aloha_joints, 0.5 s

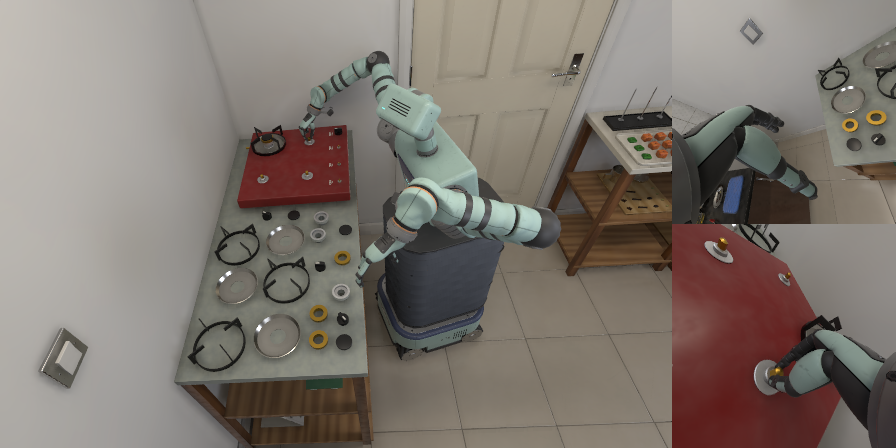R joints 63 127 -86 99 -31 39 106, 382 -581 83, -1 1 -100, 97 25 -1, 3, tips 13 28 104, 14 49 106, 5 38 53. L joints 62 134 -19 106 144 -94 59, 400 427 385, 0 0 -100, -97 -26 0, 81, tips 13 10 103, 18 -89 104, 3 -90 105. Torso joints 156. Base. Camera 565 926 1118, -11 -67 -73, -96 26 -9
[1.081, 2.331, -0.332, 1.854, 2.512, -1.635, 1.031, 1.00, 0.013, 0.010, 0.103, 0.018, -0.089, 0.104, 0.003, -0.090, 0.105, 1.092, 2.221, -1.508, 1.724, -0.544, 0.681, 1.845, 0.04, 0.013, 0.028, 0.104, 0.014, 0.049, 0.106, 0.005, 0.038, 0.053, 0.156, 0.000, 0.000, 0.000]

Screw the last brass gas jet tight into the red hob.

[1.082, 2.331, -0.332, 1.854, 2.513, -1.635, 1.031, 1.00, 0.013, 0.010, 0.103, 0.018, -0.089, 0.104, 0.003, -0.090, 0.105, 1.081, 2.236, -1.505, 1.755, -0.537, 0.625, 1.894, 0.11, 0.012, 0.025, 0.104, 0.013, 0.052, 0.106, 0.005, 0.037, 0.053, 0.156, 0.000, 0.000, 0.000]
